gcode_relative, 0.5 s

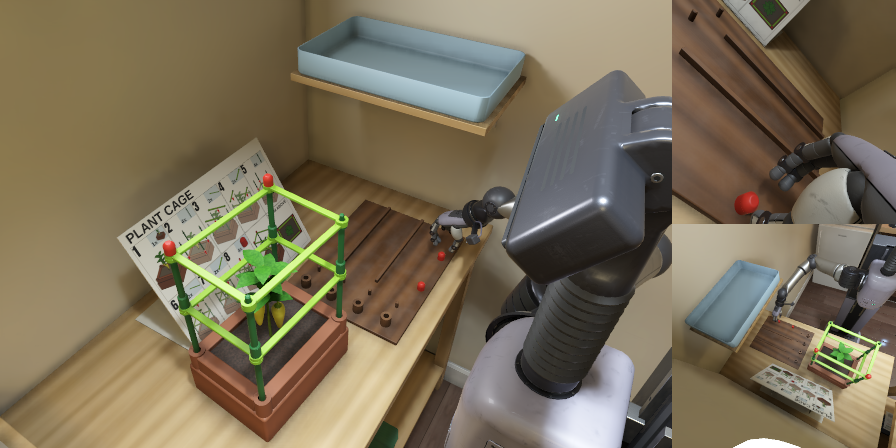R 326 -529 819, 1 0 -100, 98 -19 1, 28, tips 13 19 104, 20 60 105, 6 60 105, -9 34 55. Base. Camera 87 392 1657, 39 -65 -65, -85 -52 1

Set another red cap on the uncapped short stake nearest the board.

G91 G1 X1.2 Y0.2 Z-4.8 A0.1 B0.2 C0.0 S28.1
